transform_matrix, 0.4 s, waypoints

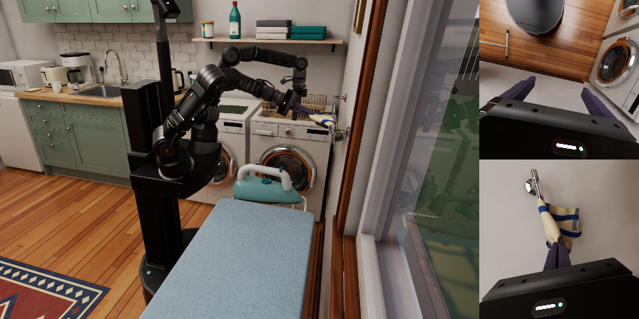R 589 172 1136, 92 5 -39, -39 -2 -92, 2. L 504 364 1070, 0 0 -100, 0 100 0, 110. Camera 659 -1139 1530, -27 86 -44, 96 30 -1
right matrix: 0.058 -0.393 0.918 0.589 -0.998 -0.022 0.054 0.172 -0.001 -0.919 -0.393 1.136; gripper: 0.002
left matrix: -1.000 0.000 -0.002 0.504 0.000 1.000 0.000 0.364 0.002 0.000 -1.000 1.070; gripper: 0.110

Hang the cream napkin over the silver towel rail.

right matrix: 0.053 -0.480 0.876 0.614 -0.999 -0.028 0.045 0.172 0.003 -0.877 -0.481 1.075; gripper: 0.005
left matrix: -1.000 0.000 -0.001 0.504 0.000 1.000 0.001 0.364 0.001 0.001 -1.000 1.069
